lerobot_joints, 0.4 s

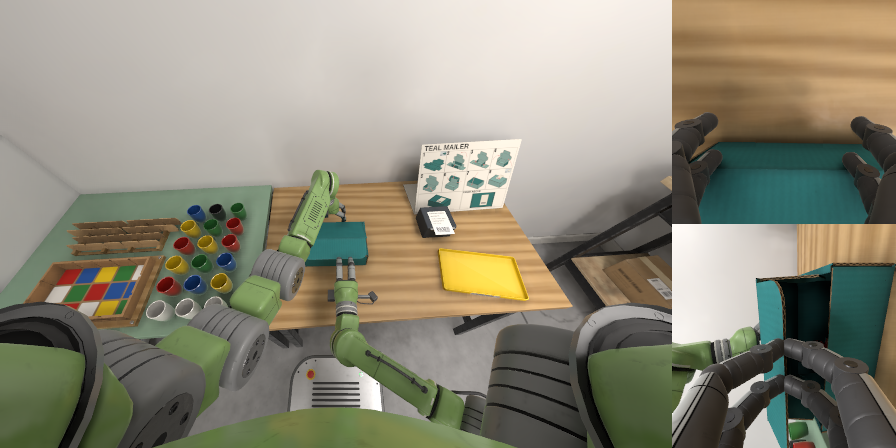R joints -59 -30 10 105 80 69 70, 431 -28 144, 99 1 -17, -17 0 -99, 0, tips 19 -4 146, 18 5 146, -18 5 145, -18 -4 147. L joints -17 28 25 42 146 98 -101, 660 35 85, 25 0 -97, 2 -100 0, 116, tips 18 66 147, 18 -66 147, -18 -66 146, -18 64 147. Torso joints 774. Base. Head 0 54. Camera 106 -1 811, 58 0 -81, 0 -100 0
{"right_j1.pos": -58.9, "right_j2.pos": -29.6, "right_j3.pos": 10.1, "right_j4.pos": 105.5, "right_j5.pos": 79.8, "right_j6.pos": 68.5, "right_j7.pos": 70.2, "right_grip.pos": 0, "right_thumb_x.pos": 18.5, "right_thumb_y.pos": -4.3, "right_thumb_z.pos": 146.3, "right_index_x.pos": 18.4, "right_index_y.pos": 5.3, "right_index_z.pos": 146.1, "right_middle_x.pos": -18.4, "right_middle_y.pos": 4.6, "right_middle_z.pos": 145.3, "right_ring_x.pos": -18.4, "right_ring_y.pos": -3.7, "right_ring_z.pos": 146.7, "left_j1.pos": -17.4, "left_j2.pos": 27.7, "left_j3.pos": 25.0, "left_j4.pos": 42.5, "left_j5.pos": 145.9, "left_j6.pos": 97.7, "left_j7.pos": -101.0, "left_grip.pos": 92, "left_thumb_x.pos": 18.3, "left_thumb_y.pos": 65.9, "left_thumb_z.pos": 146.7, "left_index_x.pos": 18.4, "left_index_y.pos": -65.7, "left_index_z.pos": 146.9, "left_middle_x.pos": -18.4, "left_middle_y.pos": -65.9, "left_middle_z.pos": 146.2, "left_ring_x.pos": -18.4, "left_ring_y.pos": 64.1, "left_ring_z.pos": 146.8, "t1.pos": 774.1, "forward.pos": 0.0, "left.pos": 0.0, "turn_left.pos": 0.0, "pan.pos": 0.1, "tilt.pos": 54.4}

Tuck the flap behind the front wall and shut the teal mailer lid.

{"right_j1.pos": -55.1, "right_j2.pos": -25.9, "right_j3.pos": 8.2, "right_j4.pos": 100.0, "right_j5.pos": 78.9, "right_j6.pos": 63.8, "right_j7.pos": 75.1, "right_grip.pos": 0, "right_thumb_x.pos": 18.5, "right_thumb_y.pos": 1.7, "right_thumb_z.pos": 143.5, "right_index_x.pos": 18.4, "right_index_y.pos": -2.6, "right_index_z.pos": 142.7, "right_middle_x.pos": -18.4, "right_middle_y.pos": -1.9, "right_middle_z.pos": 142.6, "right_ring_x.pos": -18.4, "right_ring_y.pos": 6.2, "right_ring_z.pos": 142.4, "left_j1.pos": -16.9, "left_j2.pos": 31.6, "left_j3.pos": 24.9, "left_j4.pos": 38.0, "left_j5.pos": 145.0, "left_j6.pos": 103.6, "left_j7.pos": -105.0, "left_grip.pos": 92, "left_thumb_x.pos": 18.3, "left_thumb_y.pos": 65.2, "left_thumb_z.pos": 146.6, "left_index_x.pos": 18.4, "left_index_y.pos": -65.9, "left_index_z.pos": 146.9, "left_middle_x.pos": -18.4, "left_middle_y.pos": -65.6, "left_middle_z.pos": 146.2, "left_ring_x.pos": -18.4, "left_ring_y.pos": 68.3, "left_ring_z.pos": 145.8, "t1.pos": 774.2, "forward.pos": 0.1, "left.pos": 0.0, "turn_left.pos": 0.0, "pan.pos": 0.1, "tilt.pos": 54.4}
